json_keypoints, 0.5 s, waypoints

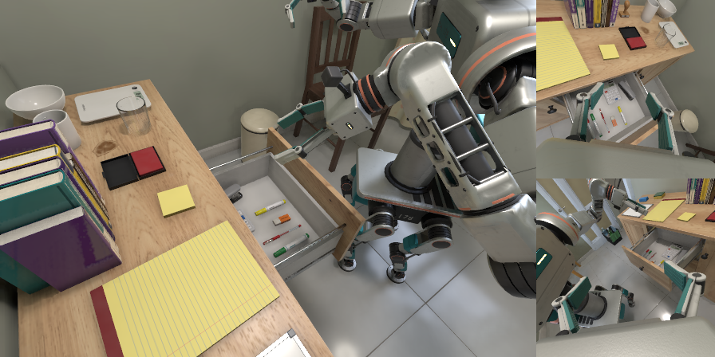R 529 -31 1085, -31 83 -47, 95 23 -22, 144. L 539 441 985, 71 -2 -70, 14 -97 17, 91. Camera 499 895 1347, 10 -67 -73, -97 -22 7
{"right": {"points": [565.7, -130.3, 1141.6, 451.1, -49.7, 1103.3, 606.5, -12.7, 1066.7]}, "left": {"points": [453.1, 443.3, 1069.0, 546.5, 386.8, 994.5, 530.8, 495.1, 975.4]}}

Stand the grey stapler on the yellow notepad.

{"right": {"points": [566.0, -130.5, 1141.3, 451.3, -49.9, 1103.1, 606.7, -12.7, 1066.4]}, "left": {"points": [572.6, 395.9, 910.3, 653.3, 378.5, 816.4, 608.6, 428.3, 794.9]}}
